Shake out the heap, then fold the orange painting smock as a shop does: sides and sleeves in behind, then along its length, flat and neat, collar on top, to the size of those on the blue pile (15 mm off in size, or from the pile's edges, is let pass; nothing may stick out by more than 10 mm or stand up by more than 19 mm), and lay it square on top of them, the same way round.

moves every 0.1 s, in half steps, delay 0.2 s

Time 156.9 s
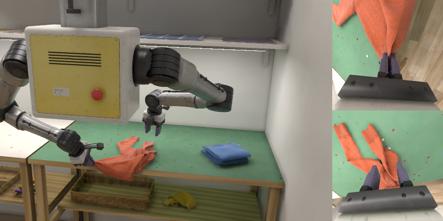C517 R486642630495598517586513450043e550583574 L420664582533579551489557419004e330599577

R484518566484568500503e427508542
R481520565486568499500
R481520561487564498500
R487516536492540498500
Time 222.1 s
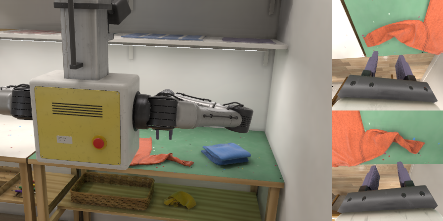C517 R504637598500600500600500505046e577597556 L375636618500600500592500461045e305591576

hold
R500500500
hold
R503502501500502500500 L497502499500498500500
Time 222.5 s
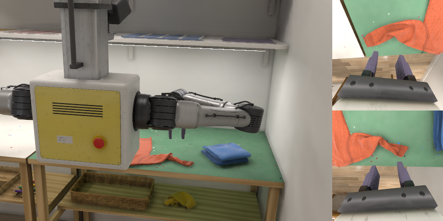C517 R514636599500600500600500507046e580595551 L375636618500600500592500461045e305591576

R518520499500514500500 L482520501500488500500
R532538495500528500500 L464538503500480500500
R540548492500534500500 L455546504500476500500
R541548494500536500500 L454546502500474500500
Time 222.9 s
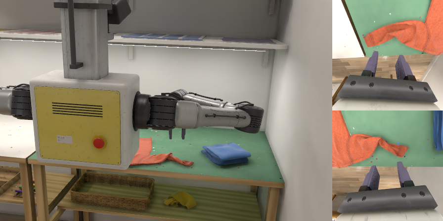C517 R515638599500600500600500503046e580596550 L373638619500600500593500464045e304591575

R542546496500536500500 L454546505500474500500
R542546496500536500500 L454546505500474500500
R541546494500536500500 L455548504501474502500
R539544495500532500500 L457544503501476502500
